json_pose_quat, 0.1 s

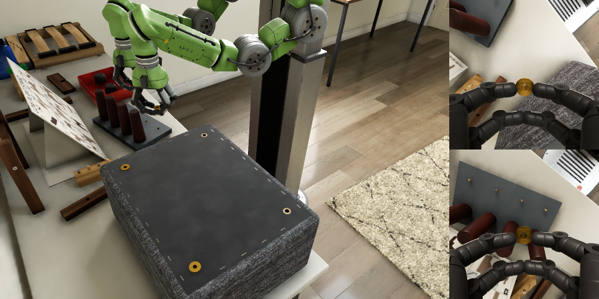R 446 -149 188, 0 -1 -100, -59 81 -1, 15, tips 18 -16 131, 18 16 131, -18 6 130, -18 -7 130. L 467 66 215, 0 -1 -100, -71 71 -1, 15, tips 18 16 131, 18 -16 130, -18 -6 129, -18 6 130. Base. Camera 769 845 744, -44 -63 -64, -82 58 0
{"right": {"position": [0.446, -0.149, 0.188], "rotation": [0.001, -0.311, 0.950, -0.003], "gripper": 0.015, "thumb": [0.018, -0.016, 0.131], "index": [0.018, 0.016, 0.131], "middle": [-0.018, 0.006, 0.130], "ring": [-0.018, -0.007, 0.130]}, "left": {"position": [0.467, 0.066, 0.215], "rotation": [0.001, 0.382, -0.924, 0.003], "gripper": 0.015, "thumb": [0.018, 0.016, 0.131], "index": [0.018, -0.016, 0.130], "middle": [-0.018, -0.006, 0.129], "ring": [-0.018, 0.006, 0.130]}, "base": [0.000, 0.000, 0.000]}

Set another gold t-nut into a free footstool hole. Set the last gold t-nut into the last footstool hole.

{"right": {"position": [0.440, -0.107, 0.193], "rotation": [-0.003, -0.353, 0.936, 0.001], "gripper": 0.001, "thumb": [0.018, -0.012, 0.129], "index": [0.018, 0.009, 0.128], "middle": [-0.018, 0.001, 0.127], "ring": [-0.018, -0.002, 0.127]}, "left": {"position": [0.471, 0.122, 0.221], "rotation": [-0.003, 0.433, -0.902, 0.001], "gripper": 0.001, "thumb": [0.018, 0.012, 0.128], "index": [0.018, -0.009, 0.127], "middle": [-0.018, -0.002, 0.127], "ring": [-0.018, 0.002, 0.127]}}
